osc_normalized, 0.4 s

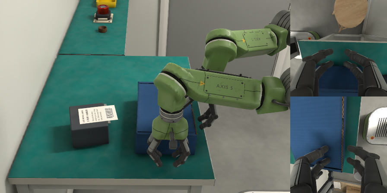R 480 51 86, 21 1 -98, -98 0 -21, 47, tips 18 -33 146, 18 30 145, -18 30 146, -18 -32 145. L 557 171 44, 0 0 -100, 100 0 0, 28, tips 19 22 147, 18 -22 147, -18 -22 147, -18 22 147. Base. Camera 637 880 749, -1 -82 -57, -100 0 2

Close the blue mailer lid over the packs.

[0.002, 0.005, -0.009, 0.000, 0.000, 0.000, -0.11, 0.000, -0.032, 0.004, 0.000, 0.027, -0.001, 0.000, 0.027, -0.002, 0.000, -0.067, 0.003, 0.000, 0.000, 0.000, 0.000, 0.000, 0.000, 0.56, 0.000, 0.000, 0.000, 0.000, 0.000, 0.000, 0.000, 0.000, 0.000, 0.000, 0.000, 0.000, 0.000, 0.000, 0.000]
